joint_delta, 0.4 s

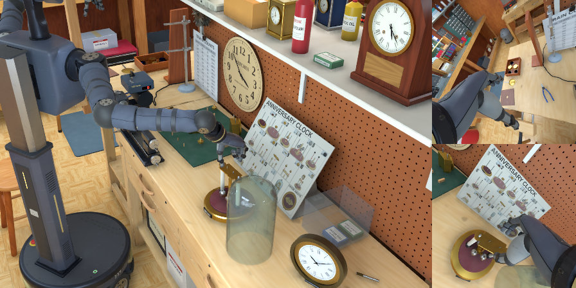R joints 95 135 -92 69 112 -59 -44, 60 -808 207, 2 -3 -100, 87 -49 3, 53, tips 15 12 125, 24 81 126, 6 80 125, -10 40 66, -22 40 59. L joints 109 43 -71 102 78 -98 56, 540 176 456, 0 0 -100, -100 0 0, 96, tips 15 12 123, 21 -106 124, 4 -106 125, -13 -107 122, -28 -104 102. Torso joints 719. Base. Camera -1114 -1381 1111, 74 40 -54, 48 -88 0

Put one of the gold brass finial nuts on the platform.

R494500509502501495505501t500498500i499504500m500496499r500500500l501500500 B500500500
